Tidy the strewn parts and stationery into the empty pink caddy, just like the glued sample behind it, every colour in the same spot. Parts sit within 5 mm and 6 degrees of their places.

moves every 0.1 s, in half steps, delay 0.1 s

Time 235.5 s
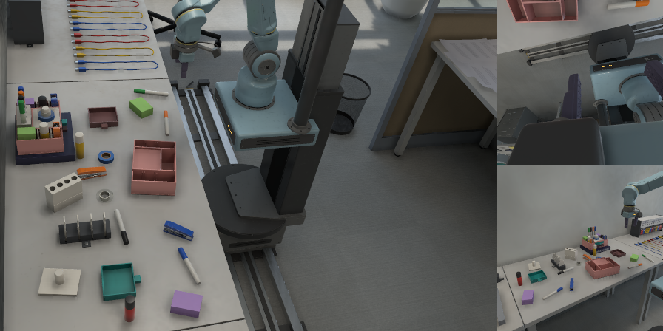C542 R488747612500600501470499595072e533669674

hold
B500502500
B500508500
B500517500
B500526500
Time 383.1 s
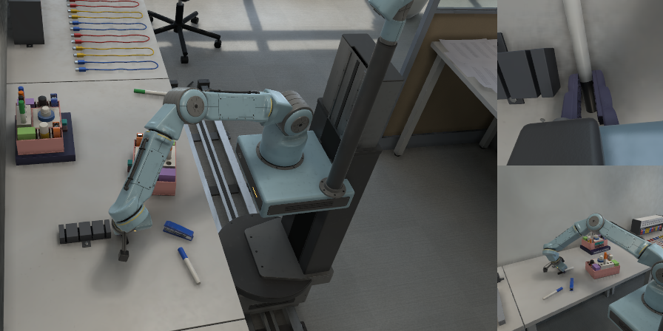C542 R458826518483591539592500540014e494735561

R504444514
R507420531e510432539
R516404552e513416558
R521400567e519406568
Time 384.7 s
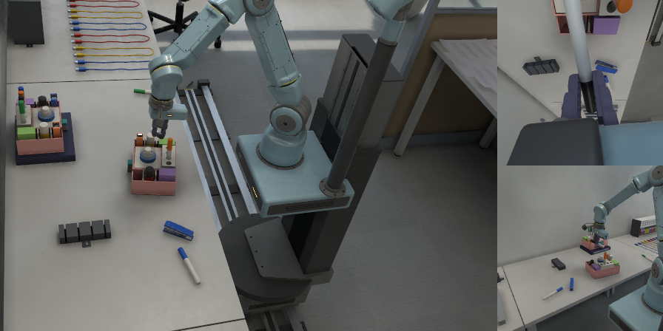C542 R476771570496597476596511527014e533676622

R516492549448506488500e519506580
R516498549446506484500e507518590
R517508550440506483500e490538612
R518522548436506481500e473566635
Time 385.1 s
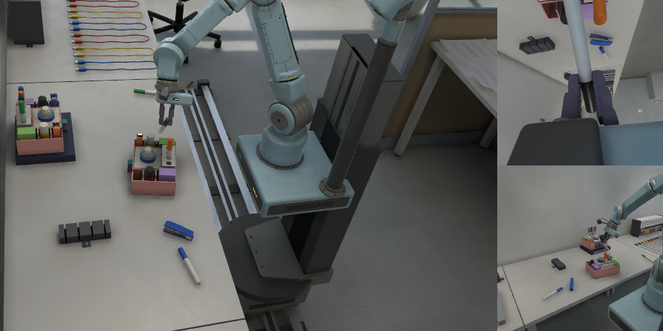C542 R480770580503579439598509518014e535680642

R515540540435506479500e457590635
R510548527444504483500e450596609
R506546513459502488500e457586579
R503534505476500491500e469566552
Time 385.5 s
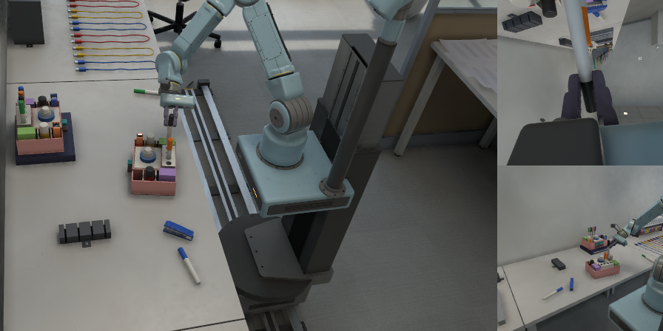C542 R483779586509547412599503512014e526699667

R501516502491500496500e484532524
Re496508505
R500500500
R500500500500500500500
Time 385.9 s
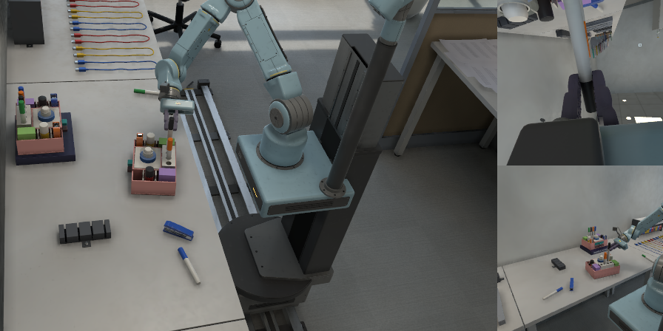C542 R483781587510543410599501511014e524704670

R500504500
R500514500
R500520500501500497500
R502520499
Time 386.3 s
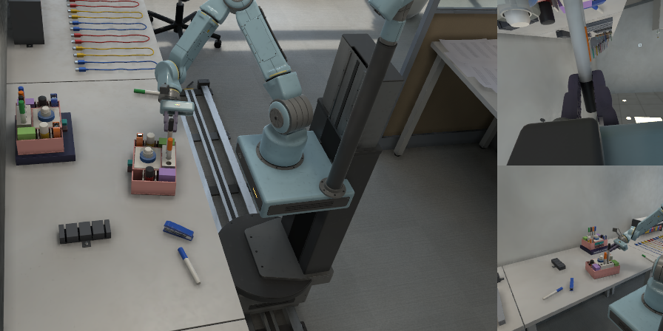C542 R483783587510542410599501511014e523705670

R500522500
R500532500
R500542500
R500546500
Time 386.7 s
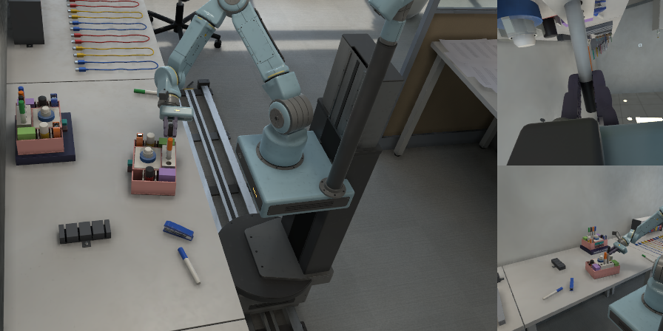C542 R483791586510542410599500512014e519711672

R501540502
R500528500
R500516500
hold
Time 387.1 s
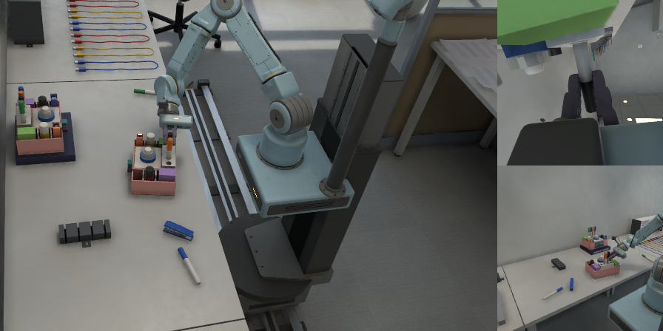C542 R483797586510542410599500511014e516716674

hold
R500500500500500500510
R500500500500500500507
hold
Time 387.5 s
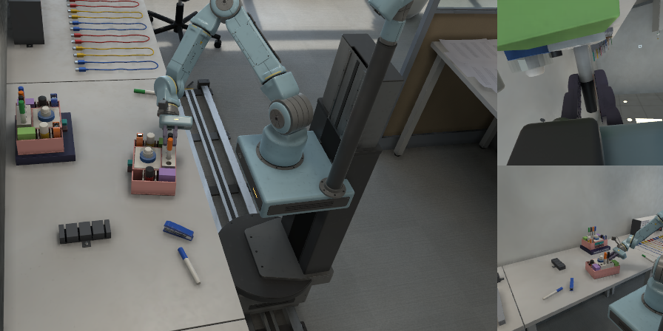C542 R483797587510542410599500511024e516716674

hold
hold
hold
R495490522500500500515
R490482544503500498500
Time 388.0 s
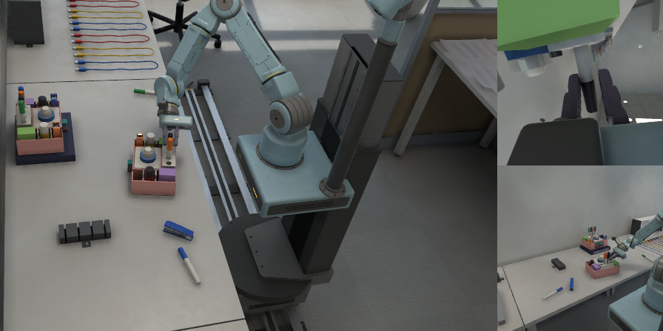C542 R483797588510542410599500512025e517715674

R484484562514506484500
R480494569523510469500
R471500586531516459500e503450451
R465506599536518456500e495462454
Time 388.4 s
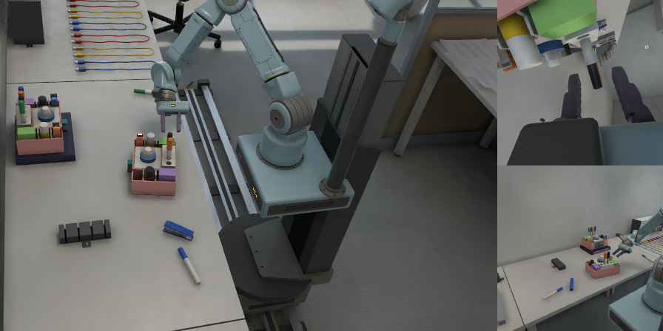C542 R479795604514554417598480503036e520705667

R462510606541522456500e487474456
R461514604542524457500
R462516609541526460500
R461516607542526462500
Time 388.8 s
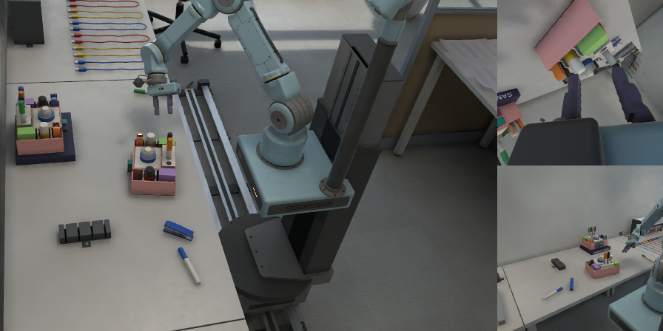C542 R471797624520569431587455480037e517701660

R461518607543528464500
R462520606544530465500e462528481
R462522609545532467500e461536487
R461522607546532471500
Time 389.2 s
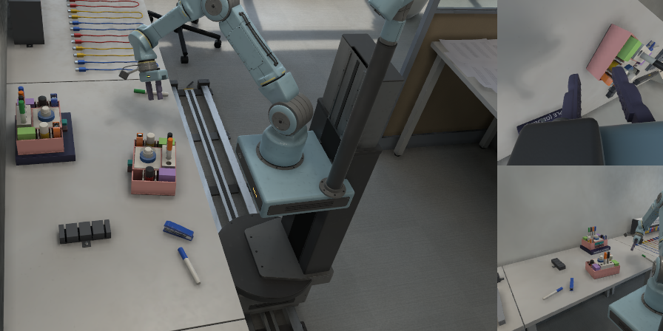C542 R462801651529583453562446443037e508707654

R461522607547534473500
R463524608548536475500
R464528605548534479500
R463530603549534481500
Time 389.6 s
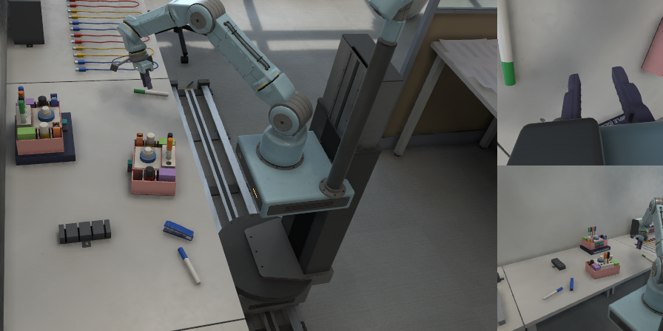C542 R455805672535590472537460417037e500715652

R466536601552536482500
R470538592550534485500
R483534563540526492500e476560503
R494528532530518495500
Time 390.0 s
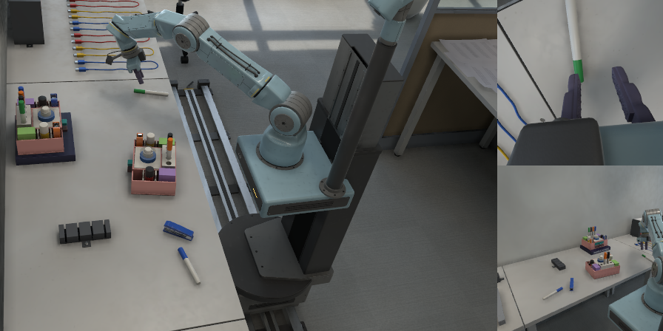C542 R448812693542591497509493401036e490735652

R499518513515510498500
hold
hold
hold
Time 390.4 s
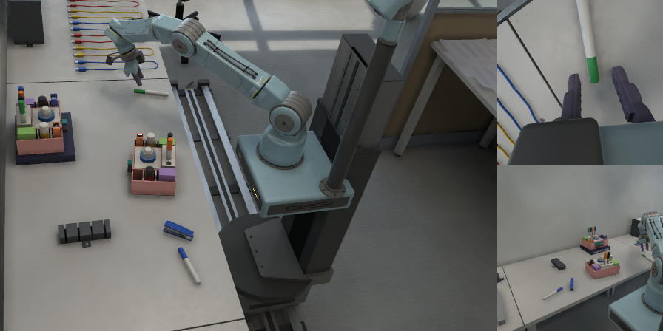C542 R448814695543590502504500400036e489737651

hold
hold
R508524495
R518546491
R520552490502500499500
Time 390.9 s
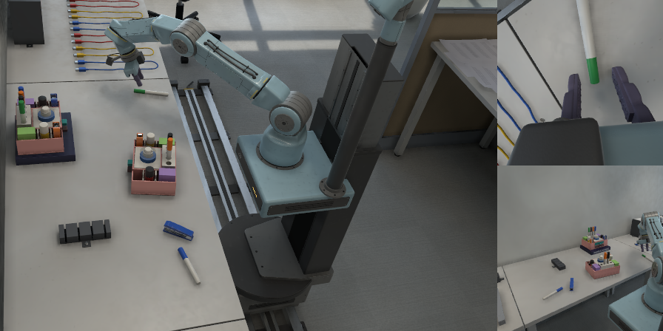C542 R450818694543590501504500400037e488737651

R517546494
R512534497
R506518499
hold
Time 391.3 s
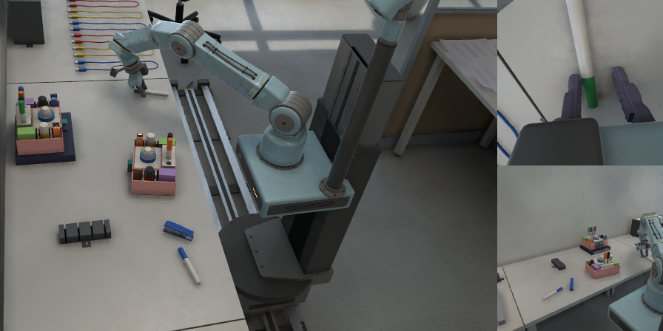C542 R453827693544590502504501400036e488739651

hold
hold
R500500500500500500464
hold
hold
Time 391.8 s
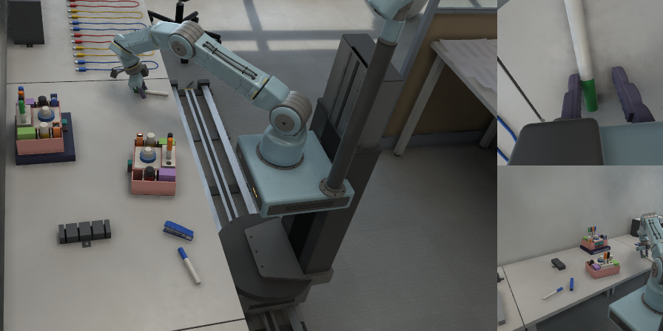C542 R453827693544590502504500400030e488739651

hold
hold
hold
hold
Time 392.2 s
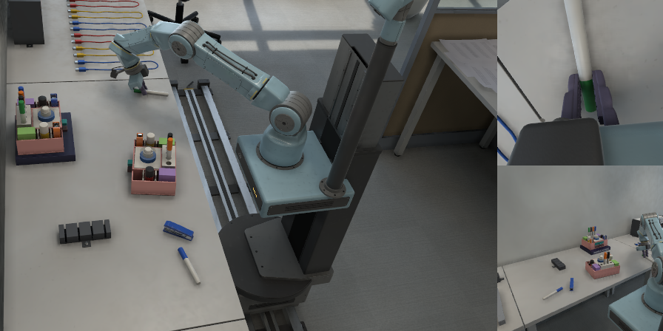C542 R453827693544590502504500400014e488739651

hold
R500486500
R501472497498498501500
R504460481484490505500
R511456460469480507500
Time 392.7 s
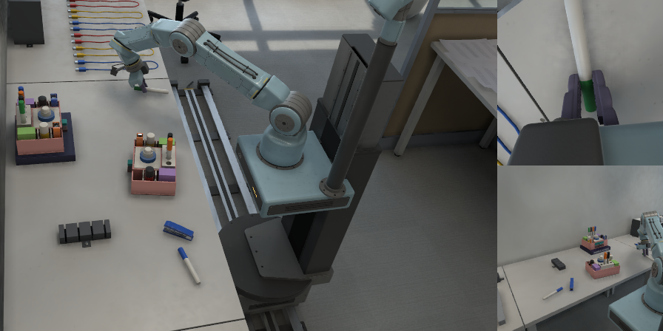C542 R453822691542591499508496400014e489734650

R519450439460472508500
R524450421457468510500e541426510
R527450408455468514500
R529452407456468516500
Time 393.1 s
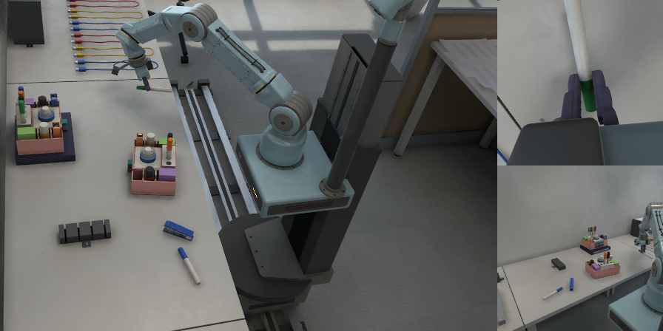C542 R458811675536591480531468411014e498718652

R528454405457468518500
R527456408457470522500
R529456407458470524500e551450513
R530458404458470524500
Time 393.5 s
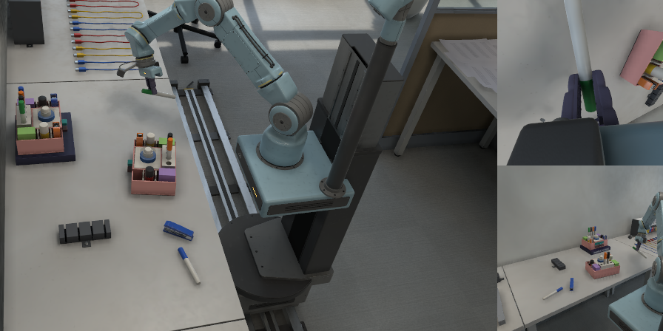C542 R464801654529587459557450435014e508705653

R530460404459472525500
R530460404459472528500
R528460405460472530500
R528462405461474532500e539476518
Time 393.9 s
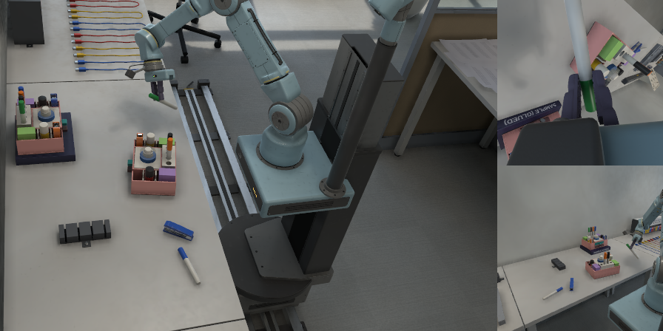C542 R470792633523577440579449465014e518697654

R530462404463476535500e539480521
R530464404461478536500
R530466401462478538500
R530470404463480539500
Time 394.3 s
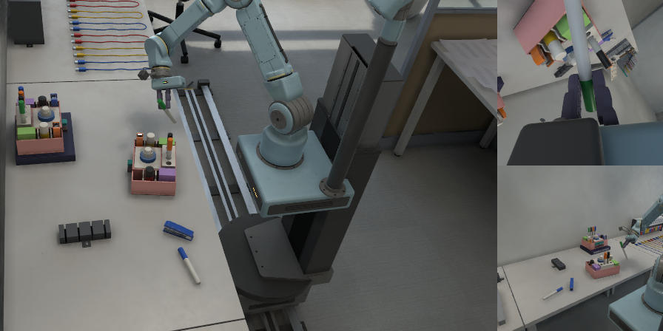C542 R477784612516563424594467493014e525693658

R529476407464482541500
R525484416464484541500e506528543
R517494440472488534500e499538548
R507504470482492523500
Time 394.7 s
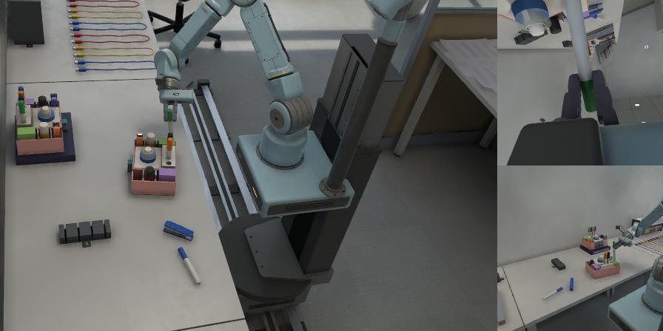C542 R482781594510547412600496509014e527698665

R503506486490496511500
hold
hold
hold
R498510501
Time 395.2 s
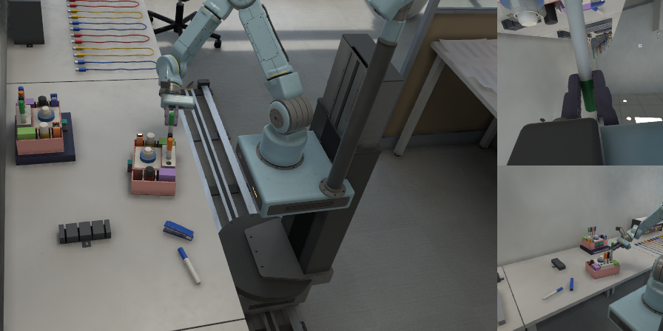C542 R483781592509543410599501511014e526700668

R500518500498500501500
R500522500
R500522500
R500528500
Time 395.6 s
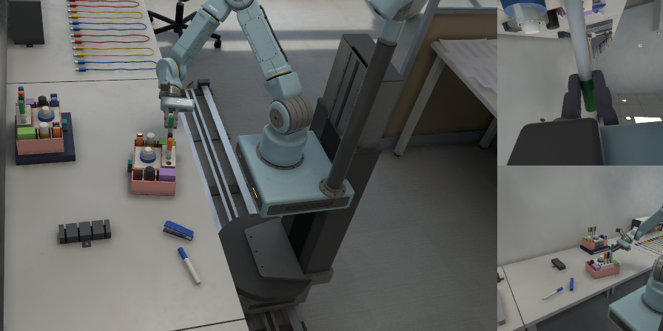C542 R483785592509542410599502511014e524704670

R500538500
R500544500
R500542500
R500532500
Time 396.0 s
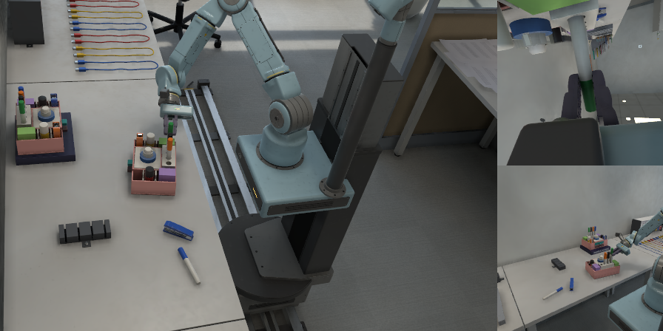C542 R483793592509542410599502511014e519711672

R500520500
R500510500
hold
hold
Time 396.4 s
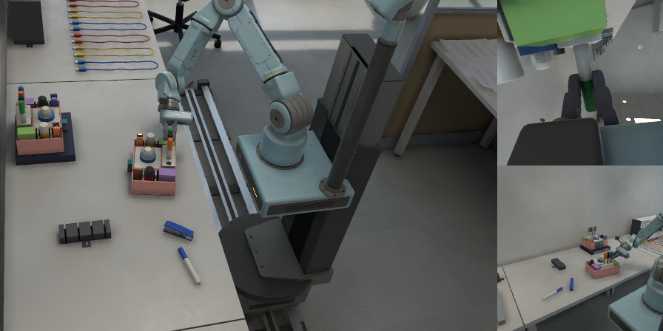C542 R483797592509542410599502511014e518713673

R500502500502500499510
R500502500502500499507
hold
hold
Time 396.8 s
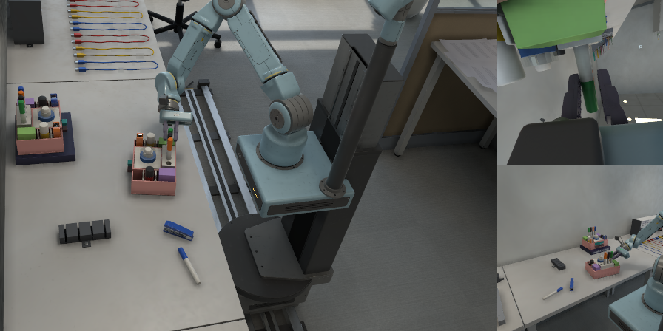C542 R483797592509542410599501511022e517713673

hold
hold
R495490522500500500519
R490478544501498502500e524484509
R483460553507488503500e526466493
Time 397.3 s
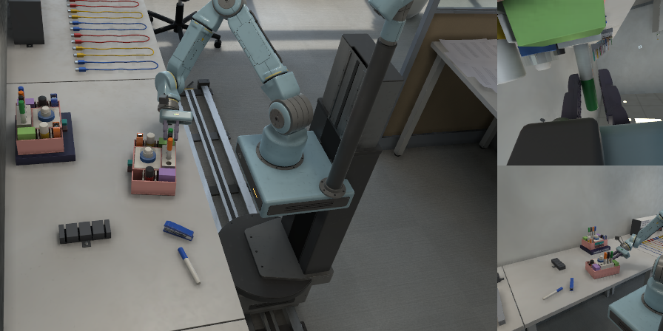C542 R482796595510543410599501511023e520711674

R477446543512478504500
R467440492516466507500
R461444437518458506500
R463464396515456502500
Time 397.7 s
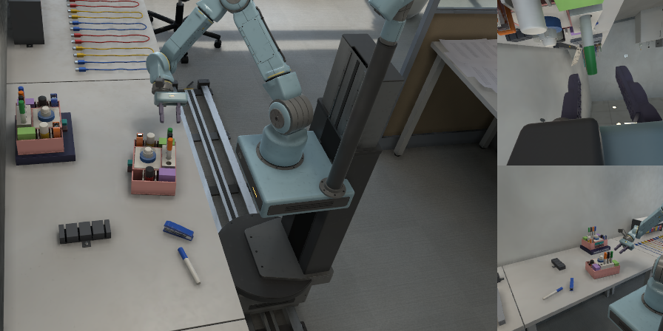C542 R476784599524551418595503530041e517702662

R474484382511458503500
R480502378507458500500
R485514377504458500500e419544412
R490524379502460496500e421560410
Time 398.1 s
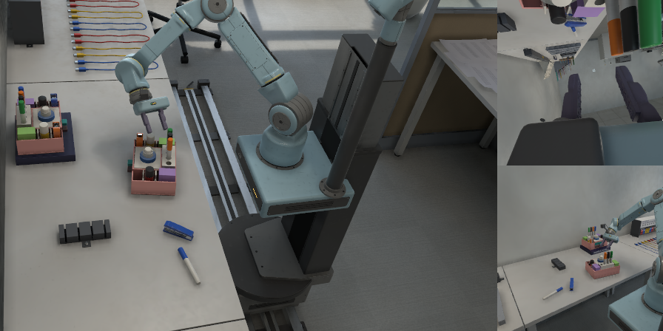C542 R470782574549558434580500560041e500708641

R495532383501462494500
R501542381497462492500
R506552385495462492500
R513562395494464490500
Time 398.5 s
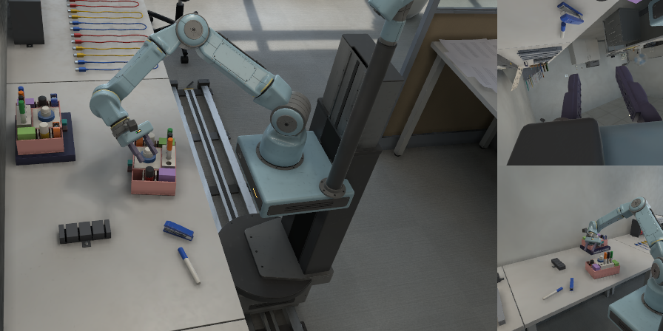C542 R470790548568555452559497581041e485725619

R523570401493466488500
R537580416490468487500
R546582434489472486500e480602426
R542568457493478488500e488582451
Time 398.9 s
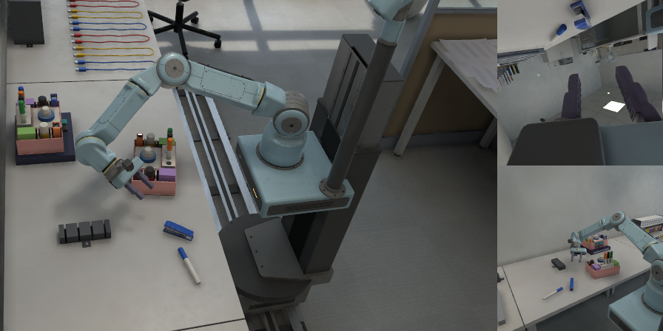C542 R476806528584545469536498593041e478747597

R532544483495488492500e495546473
R518520496495494496500e499518491
R506508499e500506500
hold
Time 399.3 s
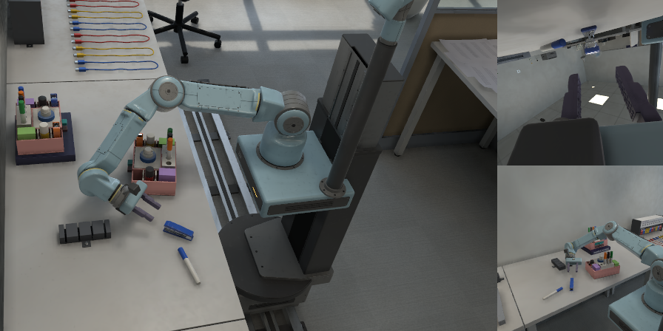C542 R481814524589539475527501596041e477754594

hold
R519514500
R539528499
R547532496
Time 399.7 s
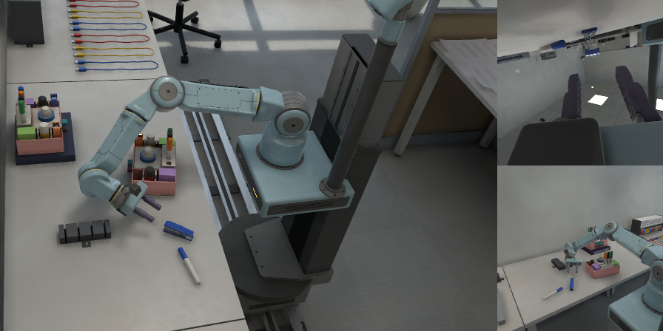C542 R484817524589539475527501596041e477754595

R542528495503500501500
R528518496
R515510498
hold
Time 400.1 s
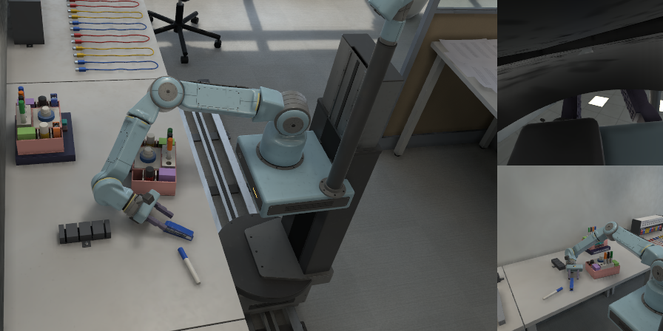C542 R492821523588539475527500596041e477754595

R501502502
hold
hold
R500500500500500500460
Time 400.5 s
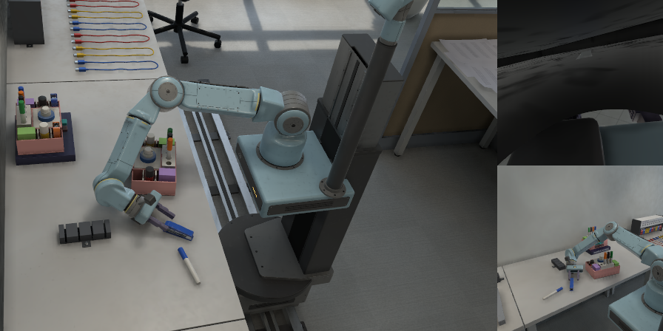C542 R492822523588540475527500596041e477754595

hold
hold
hold
hold
